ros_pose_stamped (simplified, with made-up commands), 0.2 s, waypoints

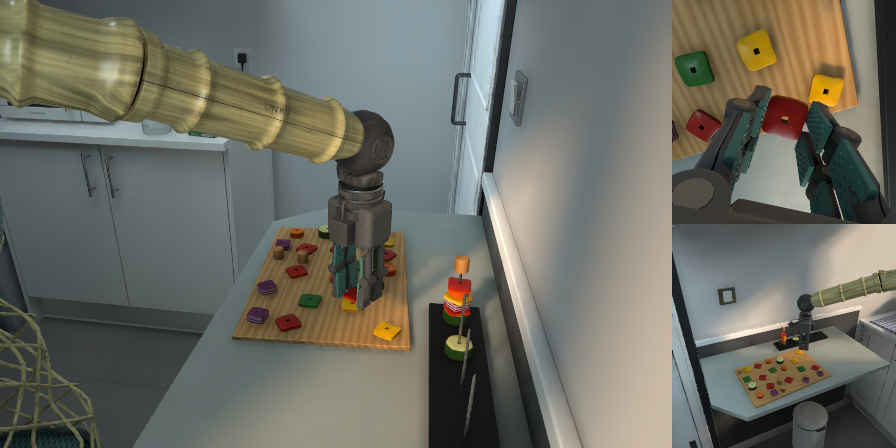R 823 -401 87, 0 1 -100, 60 -80 -1, 35. Camera 637 -1072 525, 20 88 -43, 98 -22 1
pose: {position: {x: 0.8226, y: -0.4013, z: 0.0875}, orientation: {x: -0.949, y: -0.315, z: -0.002, w: 0.005}}
gripper: {position: 0.0348}

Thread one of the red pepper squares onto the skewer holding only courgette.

pose: {position: {x: 0.8389, y: -0.4124, z: 0.1073}, orientation: {x: -0.970, y: -0.243, z: 0.000, w: 0.002}}
gripper: {position: 0.0322}
